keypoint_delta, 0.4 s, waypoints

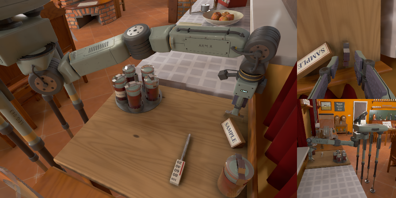R 287 435 433, 8 99 13, 53 -15 83, 34. Base. Camera 504, -5 66 75, 100 7 0

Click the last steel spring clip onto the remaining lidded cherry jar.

R501506503507498510496502490
